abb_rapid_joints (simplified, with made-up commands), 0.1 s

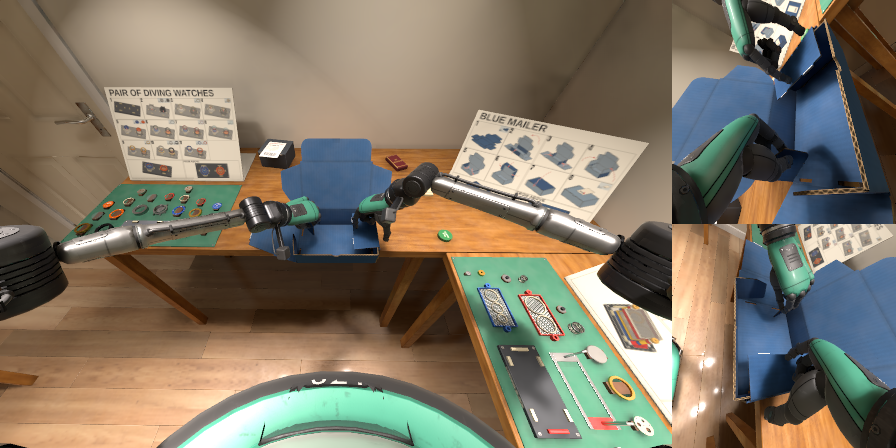R joints 62 44 -77 95 71 -55 -5, 483 -98 962, -7 -11 -99, 58 81 -13, 54, tips 15 2 124, 16 98 125, 6 43 74, -10 40 66, -21 39 59. L joints 63 44 -92 93 45 -20 0, 537 80 929, 42 1 -91, -41 89 -18, 0, tips 15 -42 123, 16 -54 125, 6 -45 63, -10 -43 56, -22 -42 51. Torso joints 393. Base. Head 0 48. Camera 84 0 1450, 66 0 -75, 0 -100 0
T_ROB_R: MoveAbsJ [61.9,43.8,-77.3,95.1,71.2,-54.5,-5.2], v10, fine, tool0;
T_ROB_R: g_MoveTo 53.8;
T_ROB_R: Set_thumb [15.0,1.8,124.1];
T_ROB_R: Set_index [15.8,97.6,125.0];
T_ROB_R: Set_middle [6.2,43.5,74.1];
T_ROB_R: Set_ring [-9.6,40.2,65.9];
T_ROB_R: Set_little [-21.2,38.9,59.5];
T_ROB_L: MoveAbsJ [63.5,44.4,-91.9,92.8,45.1,-20.3,-0.2], v10, fine, tool0;
T_ROB_L: g_MoveTo 0.0;
T_ROB_L: Set_thumb [15.5,-42.2,123.2];
T_ROB_L: Set_index [16.4,-53.8,124.7];
T_ROB_L: Set_middle [6.4,-44.9,63.1];
T_ROB_L: Set_ring [-10.1,-43.0,55.8];
T_ROB_L: Set_little [-22.0,-41.7,50.5];
Set_torso [393.3];
Set_base [0.0,0.0,0.0];
Set_head [0.1,48.0];

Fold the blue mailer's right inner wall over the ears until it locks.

T_ROB_R: MoveAbsJ [60.5,45.4,-77.3,99.6,63.3,-54.0,8.4], v200, fine, tool0;
T_ROB_R: g_MoveTo 58.9;
T_ROB_R: Set_thumb [15.0,-3.1,124.1];
T_ROB_R: Set_index [14.8,100.3,125.0];
T_ROB_R: Set_middle [6.2,43.5,74.2];
T_ROB_R: Set_ring [-9.6,40.4,65.9];
T_ROB_R: Set_little [-20.9,39.0,59.5];
T_ROB_L: MoveAbsJ [63.6,44.1,-92.3,92.2,45.7,-19.9,-0.6], v30, fine, tool0;
T_ROB_L: Set_thumb [18.0,-65.2,112.3];
T_ROB_L: Set_index [23.3,-23.2,106.0];
T_ROB_L: Set_middle [6.3,-44.9,63.0];
T_ROB_L: Set_ring [-10.2,-43.2,55.7];
T_ROB_L: Set_little [-21.6,-41.8,50.5];
